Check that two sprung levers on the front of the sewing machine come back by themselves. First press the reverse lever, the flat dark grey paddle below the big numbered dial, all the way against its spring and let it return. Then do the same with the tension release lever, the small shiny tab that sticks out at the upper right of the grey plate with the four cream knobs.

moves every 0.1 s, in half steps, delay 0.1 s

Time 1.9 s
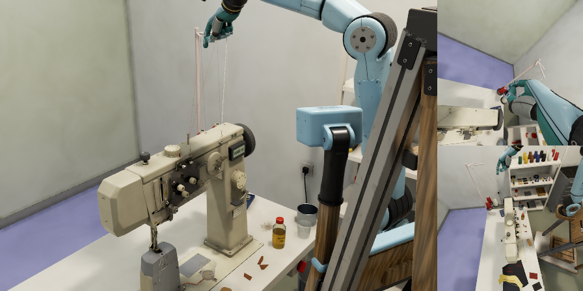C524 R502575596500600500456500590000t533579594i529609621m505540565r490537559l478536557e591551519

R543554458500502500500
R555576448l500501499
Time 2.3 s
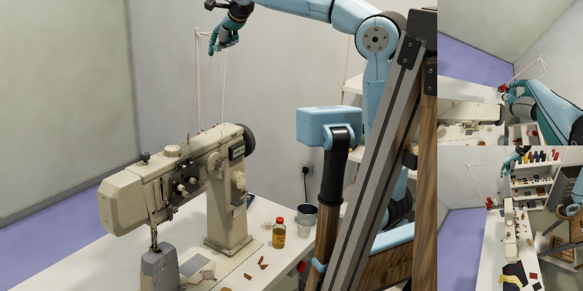C524 R509584590500600500456500590000t533578594i529610621m505540564r490537559l478537555e600549509

R565618440497508501500
R562624442497508501500
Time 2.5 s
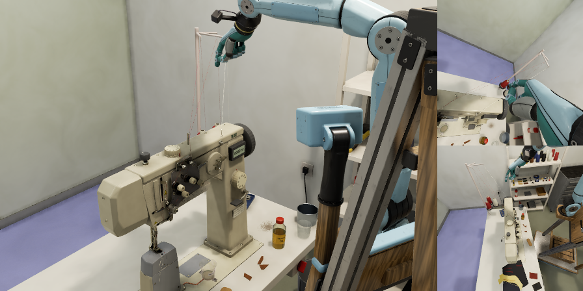C524 R514592585500600499458501591000t533578594i529610621m505540564r490537559l478537555e605549503

R555628446496508500500
R550632453496510500500
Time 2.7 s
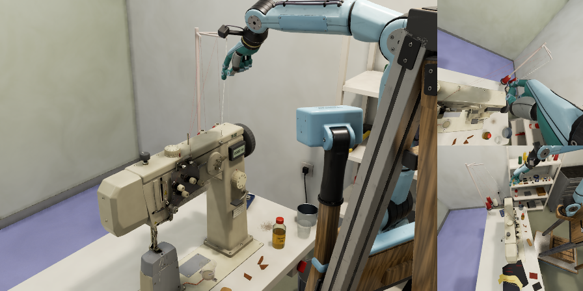C524 R518600582500600499459501591000t533578594i529610621m505540564r490537559l478537555e607549500

R543634458496510498500
R539638463496510498500
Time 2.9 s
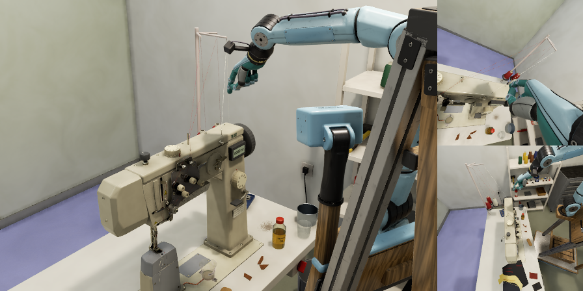C524 R522610578500600498461502592000t533578594i529610621m505540564r490537559l478537555e610549496

R535640467496510498500
R528642473496510500500
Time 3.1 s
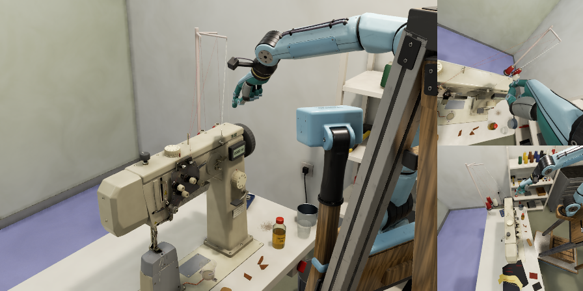C524 R525623575500600497464503593000t533578594i529610621m505540564r490537559l478537555e611549494

R523644478497510501500
R518646484497508501500
